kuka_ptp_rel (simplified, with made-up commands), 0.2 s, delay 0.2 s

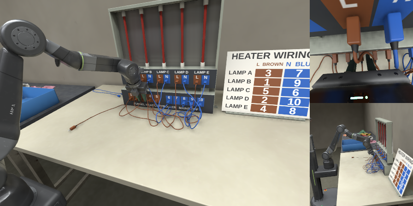R joints 21 42 65 12 50 -27, 671 -268 66, 43 0 -90, 0 -100 0, 27. Torso joints 322. Base. Camera -26 -640 430, 82 35 -45, 35 -93 -9

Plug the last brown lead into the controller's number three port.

PTP_REL {A1 1.10, A2 -2.75, A3 2.18, A4 1.79, A5 1.04, A6 -4.36}
